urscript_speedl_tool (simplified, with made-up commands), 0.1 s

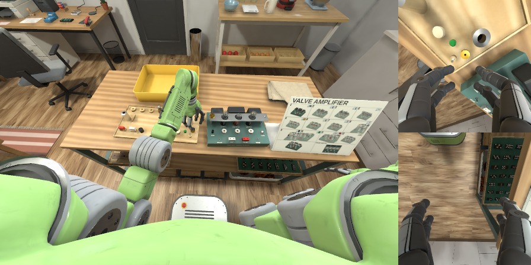R 599 608 92, 0 100 0, 1 0 100, 126, tips 18 -74 147, 18 74 147, -18 74 147, -18 -74 147. L -25 588 411, 10 99 -13, 69 2 72, 39, tips 19 27 147, 18 -27 146, -18 -27 147, -18 27 147. Base. Camera 1476, 0 86 52, 100 0 0

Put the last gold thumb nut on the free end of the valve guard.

right: speedl(in_tool([0.000, 0.000, 0.000, 0.00, 0.00, 0.00]), a=5)
right: rq_move(0)
right: set_thumb([0.000, 0.000, 0.000])
right: set_index([0.000, 0.000, 0.000])
right: set_middle([0.000, 0.000, 0.000])
right: set_ring([0.000, 0.000, 0.000])
left: speedl(in_tool([0.006, 0.000, 0.015, -0.01, 0.00, 0.08]), a=5)
left: rq_move(176)
left: set_thumb([0.000, 0.000, 0.000])
left: set_index([0.000, 0.000, 0.000])
left: set_middle([0.000, 0.000, 0.000])
left: set_ring([0.000, 0.000, 0.000])
set_base([0.000, 0.000, 0.00])
